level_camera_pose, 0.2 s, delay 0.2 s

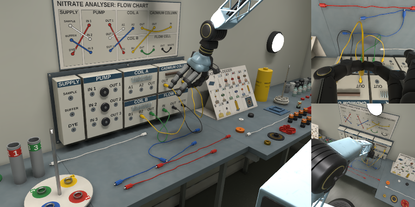R 184 362 1148, -20 95 25, -81 -2 -58, 0, tips 0 -13 158, 30 106 170, 0 5 161, -30 106 170. Base. Camera 652, 1 37 93, 100 -3 0
R546590537480595525419498442000t500500500i500500500m500500500r500500500 B500500500

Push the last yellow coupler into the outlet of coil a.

R522597543478594526423500436000t500512492i500501500m500481488r500501500
